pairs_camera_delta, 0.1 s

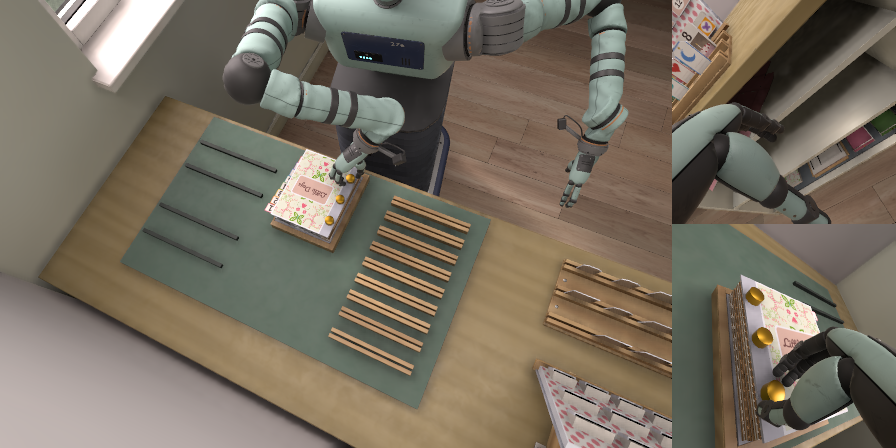R 34 -110 1101, 10 37 92, -93 36 -5, 27, tips 13 19 104, 18 59 105, 3 59 106. L 592 -97 1178, 10 37 92, 26 -91 33, 81, tips 13 10 103, 18 -89 104, 3 -90 105. Base. Camera 1832, -10 -37 -92

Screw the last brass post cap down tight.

R: position x=+0 y=+0 z=+1 rotation rx=-2.5 ry=-9.0 rz=-23.3 grip=+1 thumb thumb_x=+0 thumb_y=+0 thumb_z=+0 index index_x=+0 index_y=+0 index_z=+0 middle middle_x=+0 middle_y=+0 middle_z=+0 | L: position x=+0 y=+0 z=+0 rotation rx=+0.1 ry=+0.0 rz=+0.0 | base forward=+0 left=+0 turn_left=+0.0
